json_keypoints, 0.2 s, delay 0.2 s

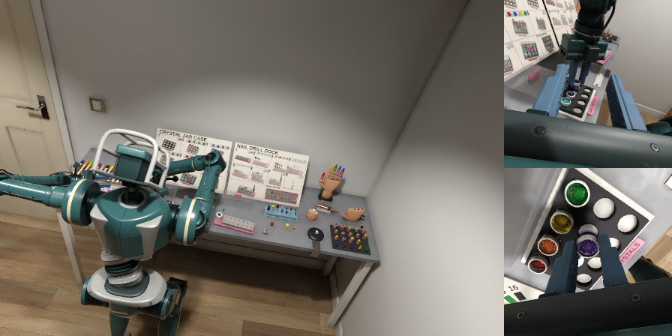R 388 18 54, 0 0 -100, -71 -71 0, 23. L 329 242 187, 26 -97 0, -97 -26 1, 44. Base. Camera -843 -384 1369, 78 -2 -63, 10 -98 16
{"right": {"points": [388.0, 18.5, 174.2, 403.4, 33.8, 54.2, 372.7, 3.1, 54.2]}, "left": {"points": [298.0, 358.3, 186.3, 297.9, 234.2, 187.3, 359.4, 250.4, 186.5]}, "base": [0.0, 0.0, 0.000]}

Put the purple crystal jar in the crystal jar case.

{"right": {"points": [387.9, 18.2, 157.3, 395.2, 25.4, 37.3, 380.8, 11.0, 37.3]}, "left": {"points": [298.0, 358.2, 186.6, 298.0, 234.0, 187.6, 359.4, 250.3, 186.8]}, "base": [0.0, -0.1, 0.000]}
